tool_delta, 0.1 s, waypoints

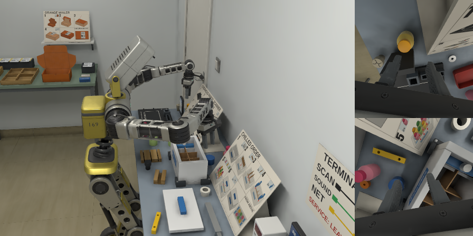R 179 852 1473, 13 98 -11, -67 0 -75, 47. L 92 850 2108, -1 100 -2, -27 -2 -96, 47. Base. Camera 1019, 1 44 90, 100 -3 0

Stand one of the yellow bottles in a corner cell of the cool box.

R503387521514515444500 L503474524502500508500 B500500500
